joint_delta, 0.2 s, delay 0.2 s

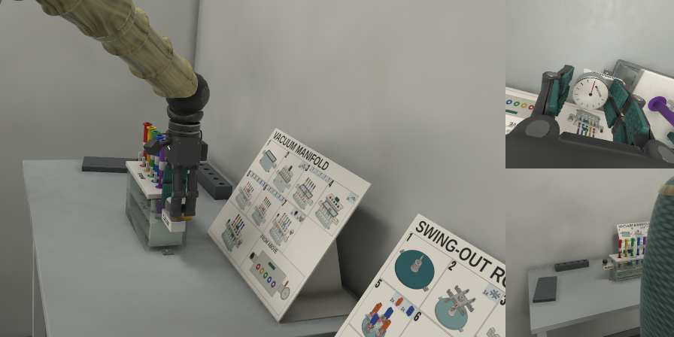R joints 141 59 22 115 -75 -62 -135, 632 -427 138, -1 0 -100, 13 99 0, 58. Torso joints 698. Camera 124 -1520 576, 51 82 -28, 86 -50 10

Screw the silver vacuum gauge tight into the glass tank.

R499499501501499500463483
